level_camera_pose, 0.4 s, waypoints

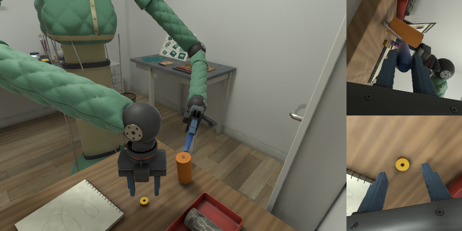R -62 418 350, 0 100 0, 100 0 5, 52. L 78 396 579, -20 12 -97, 16 -97 -16, 23. Base. Camera 472, 2 48 88, 100 -3 0
R485605338500600500600500505052 L520599395480512403516403484023 B500500500

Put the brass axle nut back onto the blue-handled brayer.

R484615338500600500600500505038 L520599395480512403516403484014
